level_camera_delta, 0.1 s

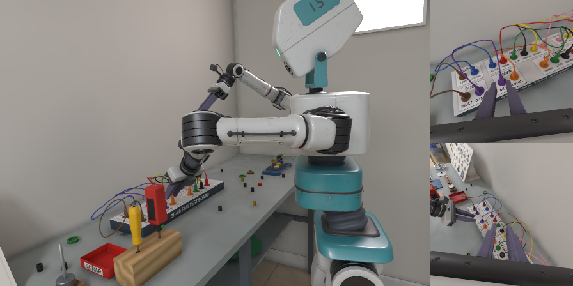R -78 88 1271, -67 71 -23, -33 0 95, 24. L -187 365 1058, -48 70 52, 73 0 68, 24. Base. Camera 1324, -1 17 99, 100 6 0

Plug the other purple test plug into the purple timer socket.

R500500500 L521464478500500500500 B500500500
